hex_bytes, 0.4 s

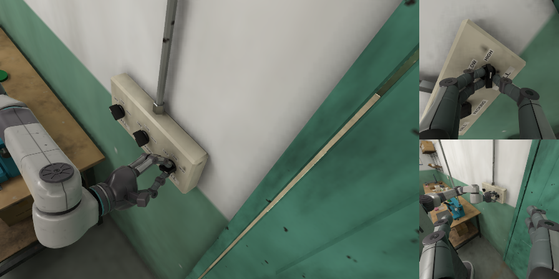R -10 303 -204, -8 24 97, 100 -3 9, 126, tips 0 -75 146, 12 74 147, -12 74 147. L 16 522 337, 69 24 68, 20 84 -50, 12, tips 0 15 145, 12 -15 146, -12 -15 146. Camera 1798, 19 74 65, 97 -24 0

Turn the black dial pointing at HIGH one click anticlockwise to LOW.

800800800800800800000800800800800800800800800800804808802800800800FFF8007C07EB80083580180082C7F9
